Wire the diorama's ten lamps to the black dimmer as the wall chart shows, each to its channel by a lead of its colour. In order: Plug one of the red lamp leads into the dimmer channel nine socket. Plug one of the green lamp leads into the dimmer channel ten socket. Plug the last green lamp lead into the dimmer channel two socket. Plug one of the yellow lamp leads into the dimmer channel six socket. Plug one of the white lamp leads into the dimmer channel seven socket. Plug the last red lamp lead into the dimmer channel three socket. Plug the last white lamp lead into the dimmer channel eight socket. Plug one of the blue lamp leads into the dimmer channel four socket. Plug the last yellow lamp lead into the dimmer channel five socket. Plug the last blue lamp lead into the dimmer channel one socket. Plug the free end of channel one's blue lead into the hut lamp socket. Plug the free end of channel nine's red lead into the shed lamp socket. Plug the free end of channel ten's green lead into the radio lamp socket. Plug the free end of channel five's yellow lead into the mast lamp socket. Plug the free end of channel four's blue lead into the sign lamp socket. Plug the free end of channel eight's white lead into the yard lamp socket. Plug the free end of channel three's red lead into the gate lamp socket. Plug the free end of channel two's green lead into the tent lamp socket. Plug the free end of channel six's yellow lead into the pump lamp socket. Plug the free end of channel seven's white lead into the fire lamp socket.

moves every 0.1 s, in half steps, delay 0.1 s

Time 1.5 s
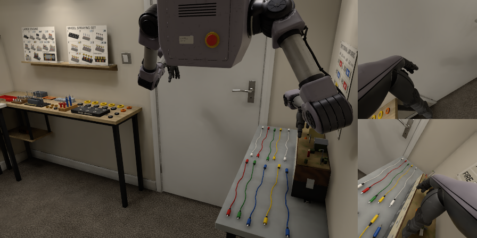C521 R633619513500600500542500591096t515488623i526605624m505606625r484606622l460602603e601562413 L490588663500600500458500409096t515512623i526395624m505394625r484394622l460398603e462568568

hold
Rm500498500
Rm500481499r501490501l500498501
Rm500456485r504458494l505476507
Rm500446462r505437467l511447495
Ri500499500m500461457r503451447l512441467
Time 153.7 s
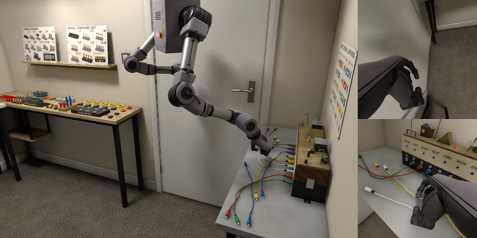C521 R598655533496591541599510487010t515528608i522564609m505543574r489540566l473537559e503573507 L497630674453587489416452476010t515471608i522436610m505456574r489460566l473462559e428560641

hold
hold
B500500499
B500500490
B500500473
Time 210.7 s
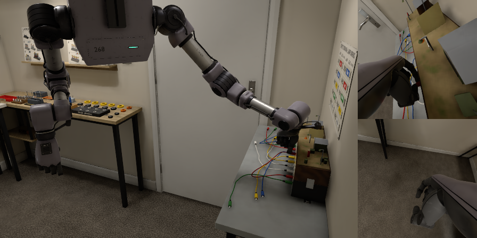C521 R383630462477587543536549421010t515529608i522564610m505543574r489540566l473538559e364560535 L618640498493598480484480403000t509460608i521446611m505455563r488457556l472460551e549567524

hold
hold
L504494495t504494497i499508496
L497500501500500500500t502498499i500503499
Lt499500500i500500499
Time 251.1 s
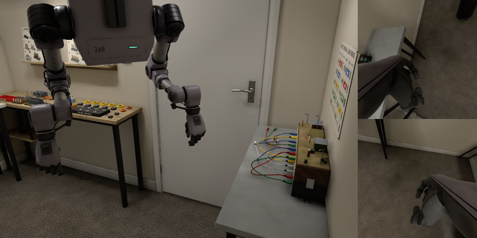C521 R383630461477587543536549421010t515529608i522564610m505543574r489540566l473538559e364560535 L511630518484588545467452581011t515472608i522436610m505456574r489460566l473462559e470559583

hold
hold
B500501502
B499504507
B499508514
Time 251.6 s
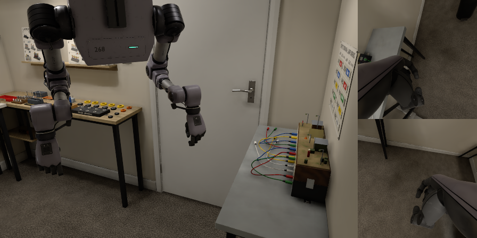C521 R383630461477587543536549421010t515529608i522564610m505543574r489540566l473538559e364560535 L511630518483588545466452581011t515472608i522436610m505456574r489460566l473462559e470559583

B499513521
B499516528
B499520535
B498524542
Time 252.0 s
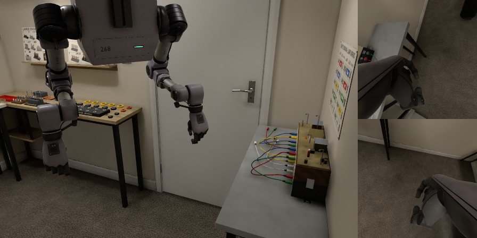C521 R390630461475587542541549423010t515529608i522564610m505543574r489540566l473538559e367560533 L514630524481588544462452579011t515472608i522436610m505456574r489460566l473462559e470559587

B498527549
B497530554
B497533560
B496536564
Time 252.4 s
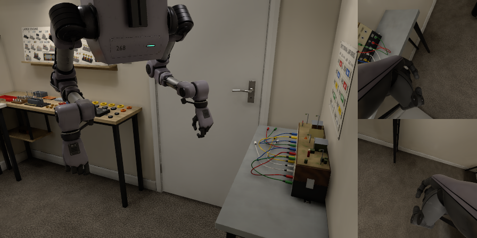C521 R408630460469587538551549429010t515529608i522564610m505543574r489540566l473538559e374560529 L521630541474588541451452572011t515472608i522436610m505456574r489460566l473462559e469559597

B496538568
B496541574
B495543577
B495545580
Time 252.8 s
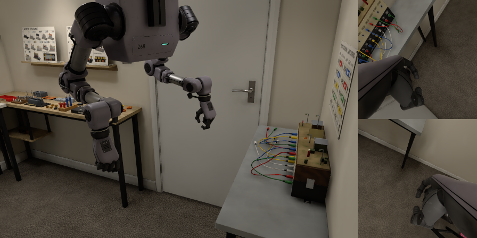C521 R436630465461587529567549444010t515529608i522564610m505543574r489540566l473538559e390560523 L528630570465588534435452559011t515472608i522436610m505456574r489460566l473462559e463559614

B495545581
B495546583
B494547584
B494548585
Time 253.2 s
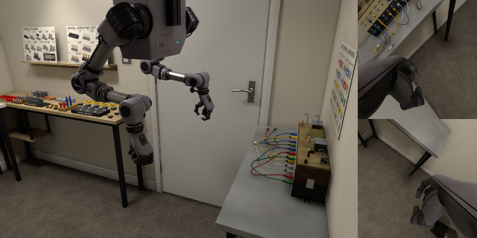C521 R464630476455587519578549462010t515529608i522564610m505543574r489540566l473538559e405560522 L527630601458588524423452541011t515472608i522436610m505456574r489460566l473462559e453559628

B494547584
B494547584
B495545581
B495544580
